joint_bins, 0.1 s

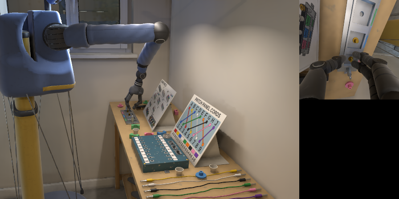R joints 97 26 -124 110 -49 8 -1, 611 -32 928, -19 20 -96, -97 10 22, 15, tips 0 -20 177, 15 18 178, -15 17 178. Torso joints 856. Base. Camera -225 -1920 1566, 45 85 -27, 89 -46 2

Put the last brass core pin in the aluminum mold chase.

129 122 129 120 128 133 128 26 128 128 128 128 128 128 128 128 128 127 128 128 128
